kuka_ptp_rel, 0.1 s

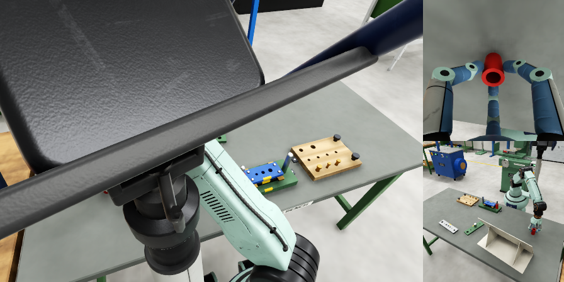R joints -40 37 76 -8 58 146, 435 384 52, 0 1 -100, -21 -98 -1, 34, tips 0 -25 147, 22 13 147, -22 12 147. Torso joints 175. Base. Camera -119 211 759, 64 -25 -73, -33 -94 3

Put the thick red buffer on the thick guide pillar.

GRIP(15.7)
SET_thumb({thumb_x 0.0, thumb_y 2.0, thumb_z 0.2})
SET_index({index_x -1.3, index_y -0.8, index_z 0.1})
SET_middle({middle_x 1.8, middle_y -1.3, middle_z 0.2})
